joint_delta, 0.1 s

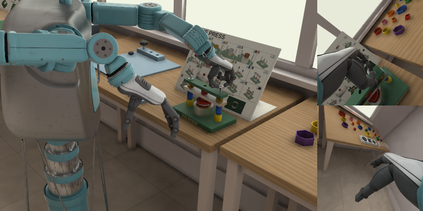R joints 73 135 -62 139 -89 52 -148, 271 -479 258, 0 0 -100, 96 -29 0, 96, tips 15 -12 123, 21 106 124, 4 106 125. L joints 95 -3 -93 68 51 -83 88, 591 -45 155, 2 0 -100, -97 -24 -2, 9, tips 17 -30 107, 18 -63 108, 6 -45 64. Torso joints 319. Base. Camera 165 -1267 710, 14 89 -44, 99 -15 1

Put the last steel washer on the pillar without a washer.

L494499497498495504503491t499498498i501505498m500500500 B500500500
